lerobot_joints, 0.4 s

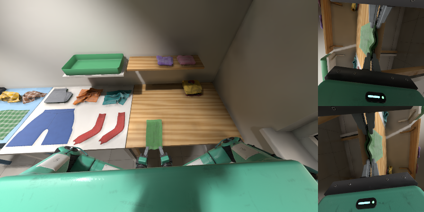R joints 33 23 -118 100 -51 -88 24, 356 -26 17, 92 22 -31, 31 7 95, 4. L joints 33 28 -118 103 -53 -86 26, 358 67 18, 93 -22 -31, -30 6 -95, 5. Torso joints 807. Base. Head -3 52. Camera 128 -4 792, 62 -3 -78, -5 -100 0
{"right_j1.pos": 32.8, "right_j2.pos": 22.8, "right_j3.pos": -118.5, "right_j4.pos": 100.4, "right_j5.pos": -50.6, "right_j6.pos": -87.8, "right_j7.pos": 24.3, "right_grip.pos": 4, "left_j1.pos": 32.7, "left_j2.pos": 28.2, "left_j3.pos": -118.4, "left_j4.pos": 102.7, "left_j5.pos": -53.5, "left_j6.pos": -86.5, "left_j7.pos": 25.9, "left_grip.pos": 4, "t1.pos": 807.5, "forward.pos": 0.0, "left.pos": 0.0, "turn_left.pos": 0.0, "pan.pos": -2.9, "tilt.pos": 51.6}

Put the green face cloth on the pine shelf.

{"right_j1.pos": 38.5, "right_j2.pos": 26.1, "right_j3.pos": -115.1, "right_j4.pos": 112.2, "right_j5.pos": -41.0, "right_j6.pos": -87.4, "right_j7.pos": 16.2, "right_grip.pos": 2, "left_j1.pos": 39.2, "left_j2.pos": 31.7, "left_j3.pos": -116.1, "left_j4.pos": 114.5, "left_j5.pos": -43.5, "left_j6.pos": -85.7, "left_j7.pos": 18.0, "left_grip.pos": 3, "t1.pos": 807.1, "forward.pos": 0.0, "left.pos": 0.0, "turn_left.pos": 0.0, "pan.pos": -2.9, "tilt.pos": 51.6}
